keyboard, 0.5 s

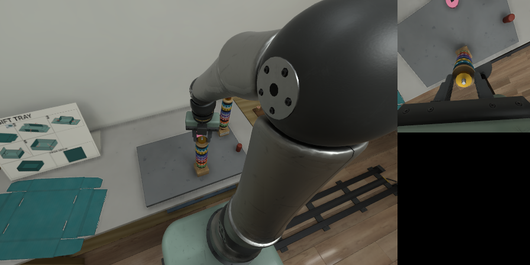R 13 522 379, 0 100 0, 100 0 -6, 41. Base. Head -19 52. Camera 818, 0 79 61, 100 0 0

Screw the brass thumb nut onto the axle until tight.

> e9 x23
